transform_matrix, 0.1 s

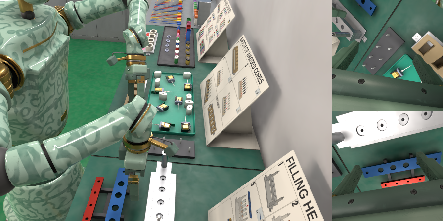R 508 -355 100, 0 0 -100, 0 -100 0, 110. L 460 -84 152, 7 -52 -85, -38 77 -50, 110. Base. Camera 581 -816 678, -2 80 -60, 100 6 5
right matrix: 1.000 -0.001 -0.001 0.508 -0.001 -1.000 -0.001 -0.355 -0.001 0.001 -1.000 0.100; gripper: 0.110
left matrix: -0.921 -0.384 0.070 0.460 -0.362 0.774 -0.520 -0.084 0.145 -0.504 -0.852 0.152; gripper: 0.110
base: 0.000 0.000 0.000

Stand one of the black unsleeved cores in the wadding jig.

right matrix: 1.000 -0.001 -0.001 0.507 -0.001 -1.000 -0.001 -0.355 -0.001 0.001 -1.000 0.100
left matrix: -0.963 -0.173 0.206 0.484 -0.240 0.900 -0.365 -0.067 -0.122 -0.400 -0.908 0.141
